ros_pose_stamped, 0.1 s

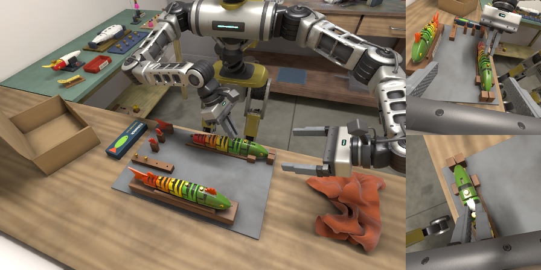R 433 108 96, 10 49 -87, 98 -20 1, 9. L 508 276 165, -12 -92 -38, -99 13 0, 110. Base. Camera 899 217 595, -63 -29 -72, -34 94 -7
right_pose: {position: {x: 0.4330, y: 0.1081, z: 0.0960}, orientation: {x: -0.747, y: -0.614, z: -0.200, w: 0.161}}
right_gripper: {position: 0.0086}
left_pose: {position: {x: 0.5078, y: 0.2764, z: 0.1648}, orientation: {x: 0.548, y: -0.623, z: 0.368, w: 0.418}}
left_gripper: {position: 0.1100}
base: {forward: 0.0000, left: 0.0000, turn_left: 0.000}

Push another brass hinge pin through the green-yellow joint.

right_pose: {position: {x: 0.4335, y: 0.1080, z: 0.0900}, orientation: {x: -0.747, y: -0.614, z: -0.200, w: 0.160}}
right_gripper: {position: 0.0000}
left_pose: {position: {x: 0.5078, y: 0.2763, z: 0.1648}, orientation: {x: 0.548, y: -0.623, z: 0.368, w: 0.418}}
